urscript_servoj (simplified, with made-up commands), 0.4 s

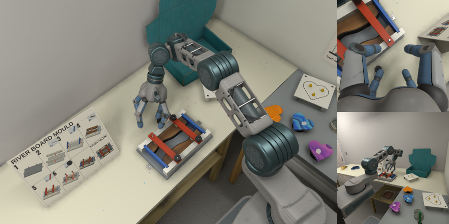R joints 8 0 65 54 -72 66 46, 636 93 68, -27 43 -86, 95 25 -17, 86, tips 0 -53 157, 52 0 157, 0 53 157, -53 0 158. Torso joints 523. Base. Camera 111 435 1049, 43 -35 -83, -65 -76 -1
servoj([0.1447, -0.0082, 1.1282, 0.9411, -1.2481, 1.1494, 0.7966])
rq_move(118)
set_thumb([0.000, -0.053, 0.157])
set_index([0.052, 0.000, 0.157])
set_middle([0.000, 0.053, 0.157])
set_ring([-0.053, 0.000, 0.158])
set_torso([0.523])
set_base([0.000, 0.000, 0.0000])

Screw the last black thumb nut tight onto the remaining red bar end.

servoj([0.4102, -0.4137, 1.0709, 0.9025, -1.0047, 1.2006, 0.5348])
rq_move(119)
set_thumb([0.000, -0.052, 0.157])
set_middle([0.000, 0.052, 0.157])
set_base([0.000, 0.000, 0.0001])
